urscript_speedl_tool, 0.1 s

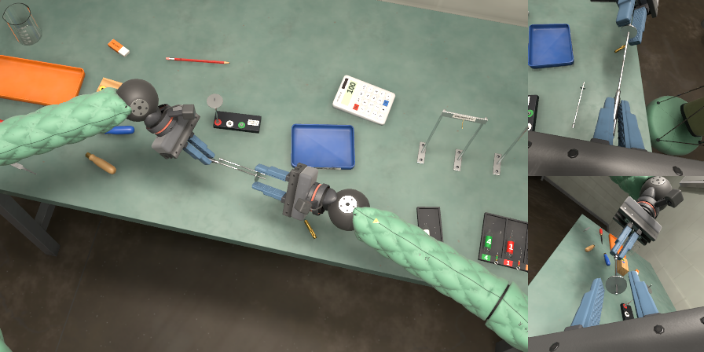R -10 1303 546, -90 15 41, 15 -78 61, 34. L -130 1314 600, 64 71 -30, -41 0 -91, 7. Camera 1497, 0 92 39, 100 0 0

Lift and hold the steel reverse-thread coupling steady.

speedl(in_tool([0.000, 0.000, -0.001, 0.00, 0.00, 0.00]), a=5) # right
rq_move(205) # right
speedl(in_tool([0.001, 0.000, 0.001, 0.00, 0.00, 0.00]), a=5) # left
rq_move(255) # left
